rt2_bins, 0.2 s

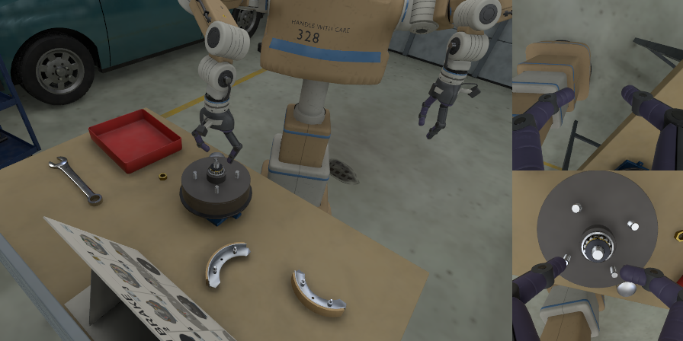R 490 -266 186, 0 0 -100, -28 -96 0, 54, tips 0 -41 142, 0 30 131. L 307 312 257, 0 0 -100, 100 9 0, 50, tips 0 34 145, 0 -33 146. Base. Camera 1176 -108 744, -76 -5 -65, -14 99 8

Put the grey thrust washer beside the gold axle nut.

0 128 128 128 128 128 128 168 128 136 123 128 127 128 128 128 128 128 128 128 153 128 128 128 128 128 128 128 128 128
